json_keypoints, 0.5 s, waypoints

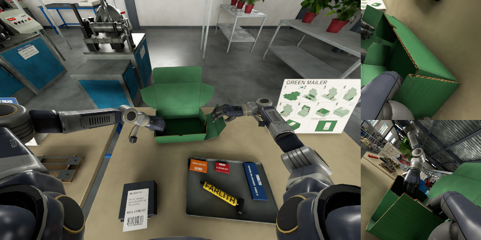R 535 -204 856, -1 60 -80, -1 80 60, 32, tips 15 26 123, 21 71 125, 4 74 125, -12 76 122, -28 78 109. L 515 129 799, 36 9 -93, -2 100 9, 4, tips 14 -33 123, 19 -51 124, 4 -51 124, -12 -52 120, -28 -51 109. Base. Head 0 50. Camera 110 -1 1376, 64 0 -77, 0 -100 0
{"right": {"points": [535.6, -276.7, 951.6, 535.1, -225.2, 840.2, 534.4, -183.8, 871.4], "thumb": [15.4, 25.7, 123.0], "index": [20.9, 71.2, 124.8], "middle": [3.8, 74.0, 124.7], "ring": [-12.4, 75.8, 121.5], "little": [-27.9, 78.0, 109.5]}, "left": {"points": [471.7, 117.4, 909.9, 515.0, 140.3, 799.7, 515.4, 116.8, 797.5], "thumb": [14.2, -32.6, 123.4], "index": [18.8, -51.3, 124.0], "middle": [4.4, -51.0, 123.7], "ring": [-11.9, -51.7, 119.9], "little": [-27.6, -50.8, 108.7]}, "base": [0.0, 0.0, 0.000], "head": [0.001, 0.872]}

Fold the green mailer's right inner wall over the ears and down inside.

{"right": {"points": [535.9, -275.5, 951.0, 535.2, -231.3, 833.9, 534.4, -174.8, 876.7], "thumb": [14.6, 10.6, 125.0], "index": [20.8, 76.4, 125.3], "middle": [3.9, 76.2, 125.4], "ring": [-12.4, 77.0, 121.5], "little": [-27.9, 78.8, 109.5]}, "left": {"points": [471.7, 117.5, 907.3, 514.9, 138.5, 796.8, 515.2, 118.6, 795.0], "thumb": [20.0, -61.5, 111.4], "index": [19.7, -38.2, 118.6], "middle": [4.8, -46.2, 121.6], "ring": [-11.6, -51.9, 119.7], "little": [-27.7, -50.9, 108.7]}, "base": [0.0, 0.2, 0.000]}
